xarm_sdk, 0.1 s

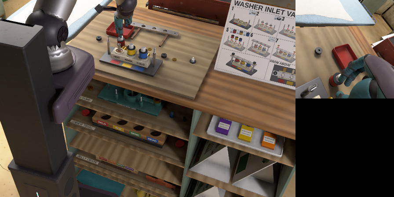R 552 -27 994, 0 0 -100, 89 45 0, 17, tips 15 32 123, 23 64 125, 6 64 125, -10 40 65, -22 39 59. Base. Camera -692 -507 1856, 70 20 -68, 29 -96 3
arm.set_servo_cartesian([551.8, -27.1, 994.4, 179.8, 0.0, 117.0])
arm.set_gripper_position(150)
arm.move_thumb(15.5, 32.4, 123.4)
arm.move_index(23.4, 64.4, 125.1)
arm.move_middle(6.2, 64.3, 125.0)
arm.move_ring(-10.0, 40.1, 65.4)
arm.move_little(-21.5, 38.9, 59.0)
base.move(0.0, 0.0, 0.0)

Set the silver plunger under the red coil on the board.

arm.set_servo_cartesian([507.8, -39.5, 1000.4, 179.9, -0.1, 117.1])
arm.set_gripper_position(58)
arm.move_thumb(16.0, 35.6, 122.8)
arm.move_index(23.4, 62.8, 124.3)
arm.move_middle(6.2, 61.6, 123.9)
arm.move_ring(-10.0, 40.6, 64.8)
arm.move_little(-20.6, 39.5, 57.8)
base.move(-0.1, 0.0, 0.0)
